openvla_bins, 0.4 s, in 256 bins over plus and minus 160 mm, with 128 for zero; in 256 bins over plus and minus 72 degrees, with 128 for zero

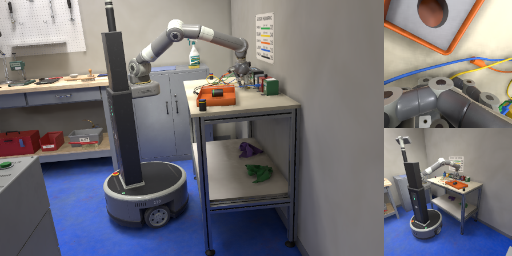R 327 -277 2105, 13 79 60, -40 -51 76, 9, tips 0 -16 165, 30 -53 61, 0 17 177, -30 -54 60. Base. Camera 1274, -8 -95 -30

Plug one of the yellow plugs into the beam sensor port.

127 94 120 128 128 128 15 128 127 130 128 128 128 128 128 128 128 128 128 128 128 128
